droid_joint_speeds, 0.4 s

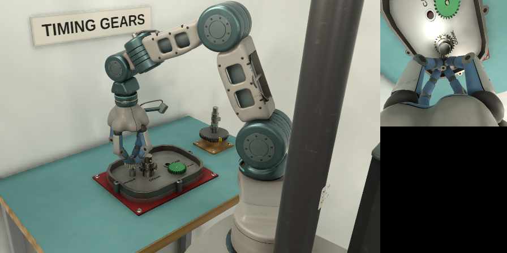R joints 54 -71 18 105 2 60 -86, 508 -37 83, -3 -2 -100, -19 98 -2, 10, tips 0 -16 156, 22 0 157, 0 13 156, -22 0 157. Torso joints 576. Base. Camera -212 579 616, 58 -70 -42, -76 -65 3

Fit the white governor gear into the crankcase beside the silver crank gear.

[0.00, 0.00, 0.05, 0.03, 0.00, -0.08, 0.00, 1.00, 0.000, 0.000, 0.000, 0.000, 0.000, 0.000, 0.000, 0.000, 0.000, 0.000, 0.000, 0.000, 0.000, 0.000, 0.000, 0.000]
